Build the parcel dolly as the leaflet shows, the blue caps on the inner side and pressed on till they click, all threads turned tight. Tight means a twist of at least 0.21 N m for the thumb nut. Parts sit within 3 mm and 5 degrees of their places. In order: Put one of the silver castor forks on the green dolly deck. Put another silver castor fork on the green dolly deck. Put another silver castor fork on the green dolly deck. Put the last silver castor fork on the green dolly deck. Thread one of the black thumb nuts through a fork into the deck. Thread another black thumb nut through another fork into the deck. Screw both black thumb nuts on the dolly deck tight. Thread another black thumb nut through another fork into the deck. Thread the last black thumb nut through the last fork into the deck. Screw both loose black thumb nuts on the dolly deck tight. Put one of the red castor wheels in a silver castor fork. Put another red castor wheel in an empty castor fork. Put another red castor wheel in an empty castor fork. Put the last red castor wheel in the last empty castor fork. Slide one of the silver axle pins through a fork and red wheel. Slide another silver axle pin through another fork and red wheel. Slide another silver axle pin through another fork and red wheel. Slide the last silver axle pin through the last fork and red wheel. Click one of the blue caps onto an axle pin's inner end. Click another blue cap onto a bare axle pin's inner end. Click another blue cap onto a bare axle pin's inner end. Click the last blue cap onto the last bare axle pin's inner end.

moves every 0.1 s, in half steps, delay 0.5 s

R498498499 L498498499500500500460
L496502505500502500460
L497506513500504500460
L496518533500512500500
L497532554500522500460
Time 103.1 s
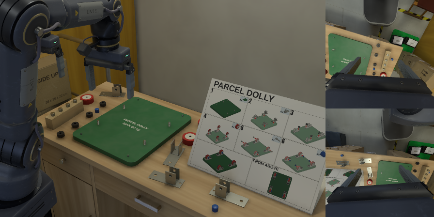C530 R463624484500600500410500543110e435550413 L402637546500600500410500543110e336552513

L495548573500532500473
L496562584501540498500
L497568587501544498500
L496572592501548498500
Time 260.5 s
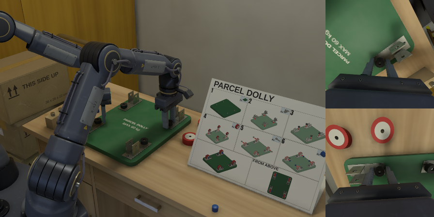C530 R504694553500600500452500412034e457605497 L437694558500600500404500472033e374593538

R498498499500504500500 L498498499500504500500
R498498499500524500500 L498498499500524500495
R498498499500548500500 L498498499500548500500
R498498499500576500500e482506519 L498498499500576500500
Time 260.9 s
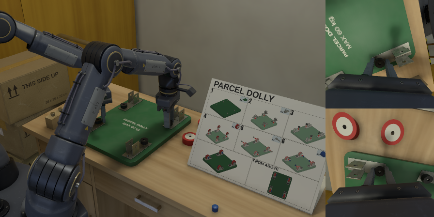C530 R504694553500600500462500407025e457605497 L437694558500600500408500462027e374593538

R498498499500598500500 L498498499500596500500
R498498499502608501500 L500498500500606500500
R498498499500610500500e474510526 L500498500500610500500
R498498499500606500500 L500498500500608500500
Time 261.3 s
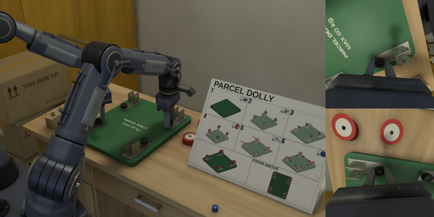C530 R504694553500600500452500412025e456605498 L437694558500600500404500472026e373594539

R498498499500608500500 L500498500500608500500
R498498499500610500500e474514526 L500498500500610500500
R498498499500610500500 L501498498500610500500
R498498499500608500500 L501498498500608500500
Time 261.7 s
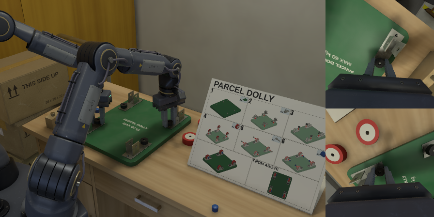C530 R504694553500600500407500462025e451606502 L437694558500600500408500539026e371595545

R498498499500606500500 L501498498500608500500
R498498499500608500500e477520525 L501498498500608500500
R498498499500610500500 L501496498500610500500
R498498499500608500500 L500496497500608500500
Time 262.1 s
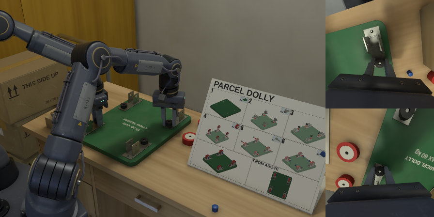C530 R504694553500600500407500538025e446608507 L437694558500600500462500592026e369597550

R498498499500606500500e481522523 L500496497498608499500
R498498499500608500500 L500496497500608500500
R498498499500608500500 L500496497500608500500
R498498499500610500500e482526522 L500496497500610500500
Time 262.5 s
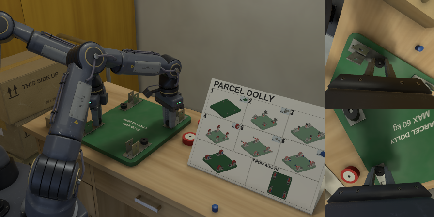C530 R504694553500600500461500592025e441612511 L437694559500600501537500593026e367600555

R498498499500606500500 L500496497500608500500
R498498499500590500500 L500496497500590500500
R498498499500572500500 L500496497500570500500
R500498497500542500500 L500498500500540500500
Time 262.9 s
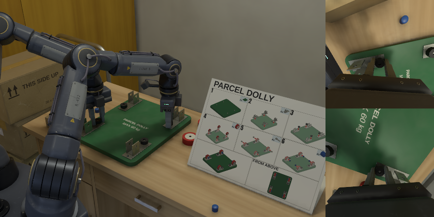C530 R504694553500600500535500594025e437616515 L437694559500600501591500541026e365603560

R500498497500516500500 L500498497500516500493
hold
hold
hold
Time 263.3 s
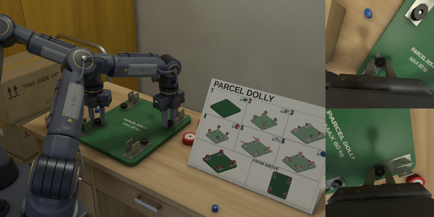C530 R503694553500600500586500551027e435619518 L437694558500600500597500474028e364607565

hold
hold
L500498497500520500500e498512512
L500498497500538500500
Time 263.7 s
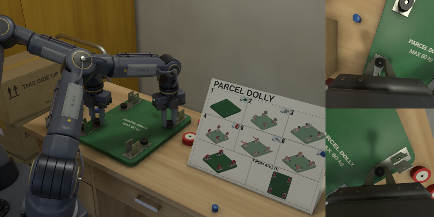C530 R504694553500600500591500541027e435620519 L437694559500600500593500463026e364607565

L500498500500548500500
L500498500500546500500
L500498500500530500500
L500498500501514498500
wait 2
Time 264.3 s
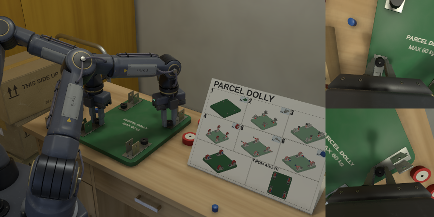C530 R504694553500600500591500541027e435620518 L437694558500600500583500444026e364609567

L501498498500522500500
L501498498500542500500
L500498497500552500500
L500498497500550500500
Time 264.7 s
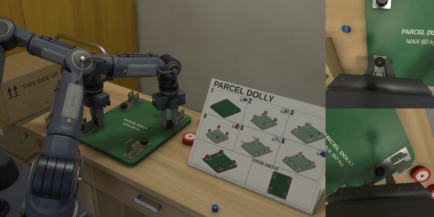C530 R504694553500600500591500541027e435620518 L437694558500600500576500435025e363610568

L500498497500534500500
L500498497500514500504
hold
hold
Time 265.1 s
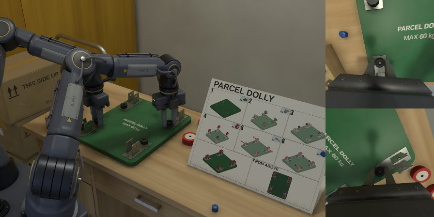C530 R504694553500600500591500541027e435620518 L437694559500600500560500420027e363611569

hold
hold
hold
R500498497500502500510 L500498497500502500510
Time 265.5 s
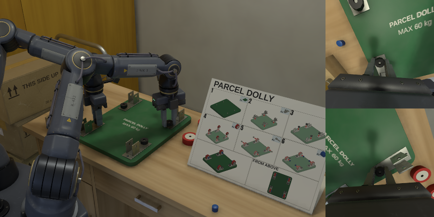C530 R504694553500600500591500541027e435620518 L437694559500600500548500412027e363612570

R500498497500502500509 L500498497500502500509
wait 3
R498498499500500500500
hold
hold
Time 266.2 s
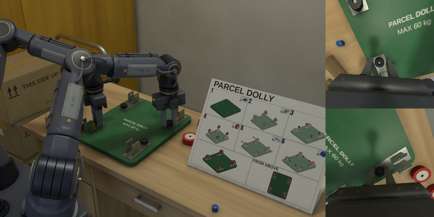C530 R504694553500600500591500541027e435620518 L437694558500600500547500412037e363612570

hold
L500500500
L500502500
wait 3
R498492499 L498492499
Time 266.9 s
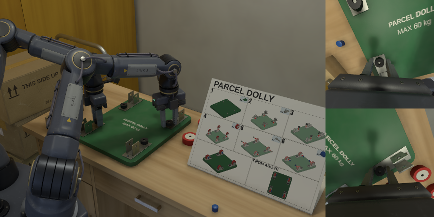C530 R504694553500600500592500540036e435620518 L437694558500600500547500412036e363612570

R498484499 L498486499
R500474497e498498499 L498472499
R500468497 L498462499498498499540
R498470499 L493454502498496499500
R498478499 L485452509497490497500
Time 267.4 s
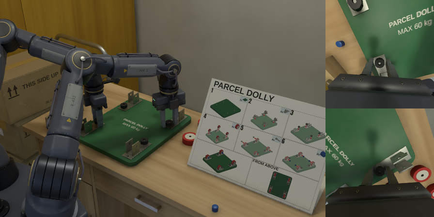C530 R504694553500600500592500540036e435620518 L437694559500600500547500412036e363612570

R498488499 L472458521491478495500
L462468534485466493500
L451476548478452492500
L446480557472440493500
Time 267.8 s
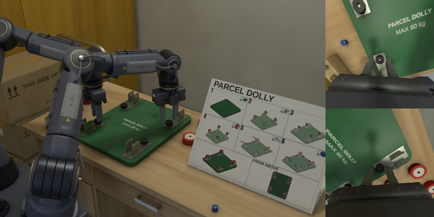C530 R503688553500600500592500540036e434618517 L437687559501600500549499413036e361609568

L445482566467434494500
L451482571465432495500
L459486577463432498500
L469492580459434503500
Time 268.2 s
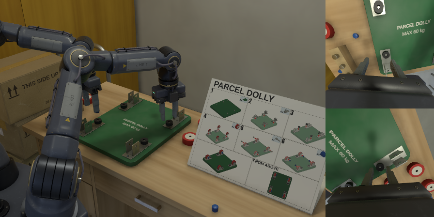C530 R503687553500600500592500540036e434618517 L430680565506599490567489427076e349606567

L482502583458436507500
L492512586456436511500
L499526584453438514500
L505538576453442514500
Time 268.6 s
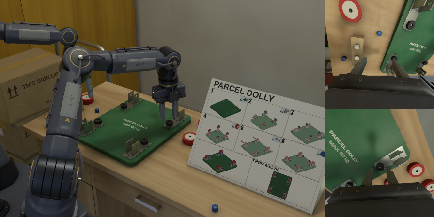C530 R503687553500600500592500540036e434618517 L419676581519594472592473472076e337607568

L510548564457450515500
L511548550464460512500
L508540532474474510500
L505526519485484506500
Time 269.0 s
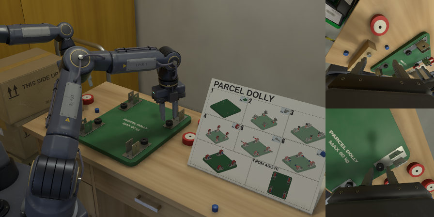C530 R503687553500600500592500540036e434618517 L417678598530584454595479523076e338617577

L503510505
hold
hold
L500498497
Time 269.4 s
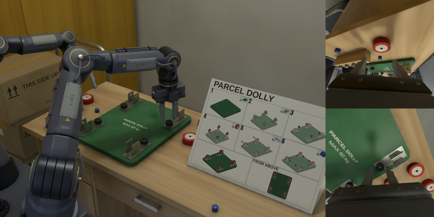C530 R503687553500600500592500540036e434618517 L419688610538573443584498554076e345632586

L500498497500500500500
hold
hold
hold
hold
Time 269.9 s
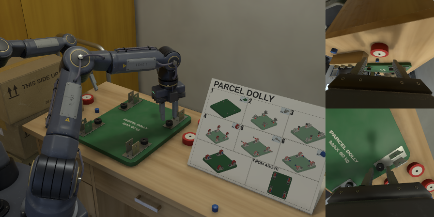C530 R503687553500600500592500540036e434618517 L419690611539572442583500556076e345633586

hold
L503498497
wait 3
L500500497
L500506497
L498518496
L498526496
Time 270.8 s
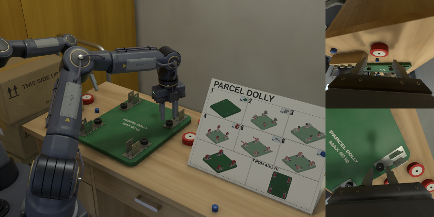C530 R503687553500600500592500540036e434618517 L420690611539572442583500556076e346633586

L498530496
L500528497
L500520497
L501512496
L500504497
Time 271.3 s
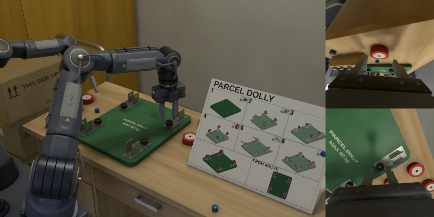C530 R503687553500600500592500540036e434618517 L419693610539572442583500556076e345634587

hold
L500498497
L500498497500500500460
L500498497500500500460
